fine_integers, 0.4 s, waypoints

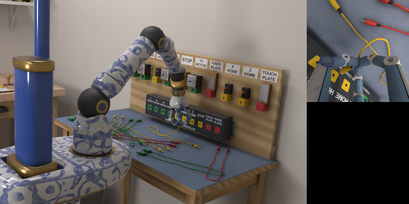R 616 106 72, 16 -2 -99, -39 92 -9, 1, tips 0 -7 133, 9 5 132, -7 5 134. Base. Camera -678 -1105 582, 66 72 -23, 75 -66 7
61622,10578,7234,-6067,29239,-837,126,0,-691,13319,880,502,13188,-695,549,13394,0,0,0

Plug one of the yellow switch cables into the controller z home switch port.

63599,10694,6234,-5999,29220,-845,0,0,14,12807,146,96,12641,355,-219,12534,18,-31,-3
